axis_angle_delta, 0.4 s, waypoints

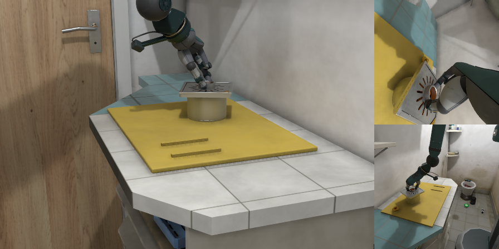R 574 292 948, 41 -19 -89, 50 87 4, 21, tips 16 20 124, 16 68 125, 7 45 63. Base. Camera 276 -839 1186, 21 94 -28, 98 -22 -1

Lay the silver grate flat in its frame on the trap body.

position: 0.0 0.0 0.0; rotation: 0.23 -0.79 -0.57 0.1; gripper: 3.1; thumb: 0.0 -0.7 0.0; index: 0.0 0.9 0.0; middle: 0.0 0.0 0.2
base: 0.0 0.0 0.0
